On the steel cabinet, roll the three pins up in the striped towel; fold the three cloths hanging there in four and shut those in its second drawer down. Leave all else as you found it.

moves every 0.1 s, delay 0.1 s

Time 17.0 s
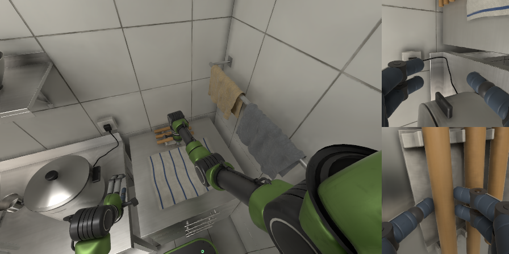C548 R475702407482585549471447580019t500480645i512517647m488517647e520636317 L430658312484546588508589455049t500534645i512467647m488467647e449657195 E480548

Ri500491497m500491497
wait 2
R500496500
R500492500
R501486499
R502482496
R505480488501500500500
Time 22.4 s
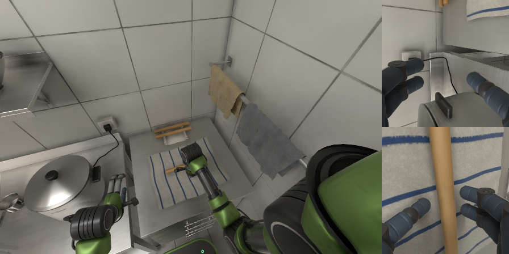C548 R495698356480582554472443577034t500474646i512525647m488525647e544661267 L430658312484546588508589455049t500534645i512467647m488467647e449657195 E480548

R492479520506500502500
R488484533
R484489542503500501500
R482491549503500501500
R481492551
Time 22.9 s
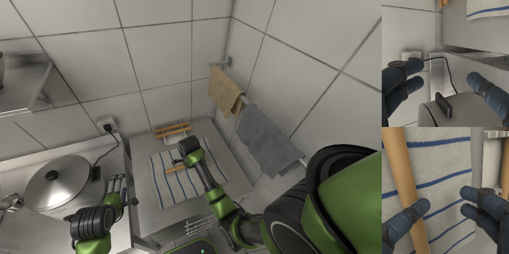C548 R490693369479579557473439574034t500474646i512525647m488525647e539659277 L430658312484546587508589455049t500534645i512467647m488467647e449657196 E480548

R481493552
R481493552
R481494552499500500500
R481496552497500499500
R480498553496500499500
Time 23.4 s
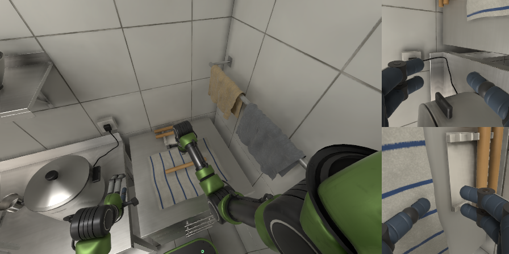C548 R482691390479579557473439574034t500474646i512525647m488525647e529652296 L430658312484546588508589455049t500534645i512467647m488467647e449657195 E480548

R481500553495500498500
R482501551494500498500
R483503547494500498500
R485508539
R489512530497500499500
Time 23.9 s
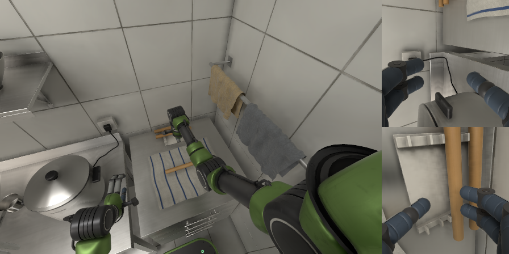C548 R474693411481584551471446579034t500474646i512525647m488525647e519635318 L430658312484546587508589455049t500534645i512467647m488467647e449657195 E480548

R493513519
R496511511
R499507505
hold
hold
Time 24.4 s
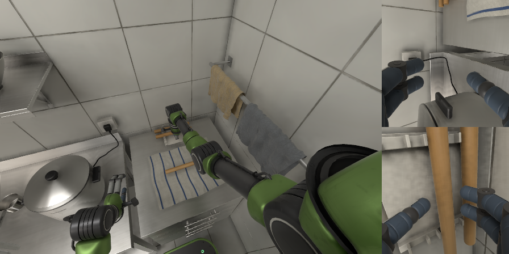C548 R473697415482585550471447580034t500474646i512525647m488525647e516627325 L430658312484546588508589455049t500534645i512467647m488467647e449657195 E480548

hold
hold
R500502501
R499506503
R498510505
R497513507
